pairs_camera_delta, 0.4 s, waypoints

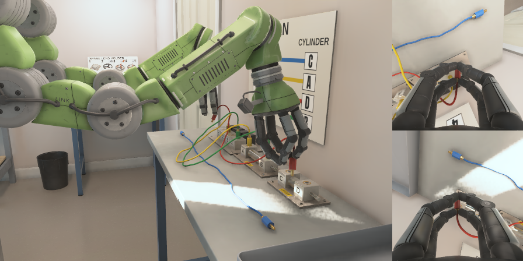R 182 50 649, 26 96 11, -61 8 79, 0, tips 18 -3 145, 18 6 146, -18 8 146, -18 -9 146. L 50 -68 1117, 16 86 48, 11 -50 86, 0, tips 18 3 146, 18 -6 146, -18 -9 146, -18 9 146. Base. Camera 321, -1 -97 -24

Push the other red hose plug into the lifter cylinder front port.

R: position x=+21 y=+7 z=+17 rotation rx=+21.1 ry=+18.8 rz=-7.0 grip=+1 thumb thumb_x=+0 thumb_y=+31 thumb_z=-23 index index_x=+0 index_y=-44 index_z=-38 middle middle_x=+0 middle_y=-44 middle_z=-36 ring ring_x=+0 ring_y=+45 ring_z=-36 | L: position x=+38 y=+21 z=-44 rotation rx=-12.4 ry=-11.4 rz=-24.7 thumb thumb_x=+0 thumb_y=-32 thumb_z=-23 index index_x=+0 index_y=+44 index_z=-38 middle middle_x=+0 middle_y=+45 middle_z=-36 ring ring_x=+0 ring_y=-45 ring_z=-36 | base forward=+0 left=+0 turn_left=+0.0
